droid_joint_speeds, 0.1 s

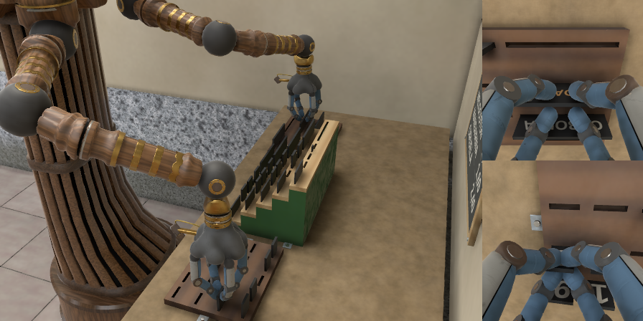R joints 67 90 -112 85 81 -68 -19, 688 -611 54, 6 -16 -99, 77 64 -6, 6, tips 0 -13 176, 12 -3 175, -1 12 176, -12 2 176. L joints -33 86 105 96 -80 -74 -115, 710 367 60, 7 -1 -100, -64 76 -5, 27, tips 0 24 179, 24 0 179, 0 -23 178, -24 0 179. Torso joints 327. Base. Camera 972 -1360 880, -25 82 -51, 96 29 -1

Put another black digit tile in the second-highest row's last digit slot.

[0.02, 0.05, 0.05, 0.05, 0.04, -0.06, 0.00, 1.00, 0.000, 0.000, 0.000, 0.000, 0.000, 0.000, 0.000, 0.000, 0.000, 0.000, 0.000, 0.000, 0.00, 0.00, 0.00, 0.00, 0.00, 0.00, 0.00, 0.86, 0.000, 0.000, 0.000, 0.000, 0.000, 0.000, 0.000, 0.000, 0.000, 0.000, 0.000, 0.000, 0.000, 0.000, 0.000, 0.00]
